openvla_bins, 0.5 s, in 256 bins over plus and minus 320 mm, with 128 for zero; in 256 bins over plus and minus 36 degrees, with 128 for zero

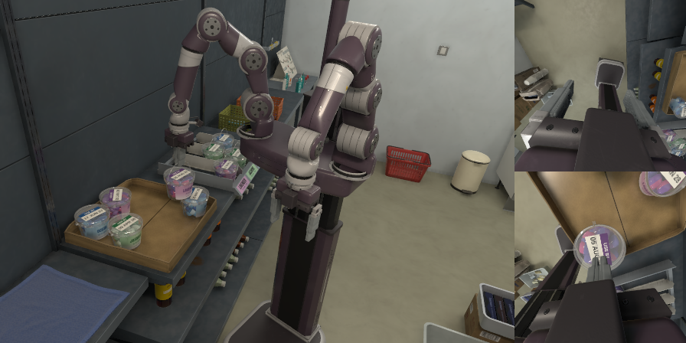R -281 -35 1366, -8 88 48, -85 -31 42, 3. L 87 134 934, -8 87 49, -79 -36 50, 94. Base. Camera 905, 9 -87 -49

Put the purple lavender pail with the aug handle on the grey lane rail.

135 100 179 129 113 120 0 128 128 128 128 128 128 255 128 128 128
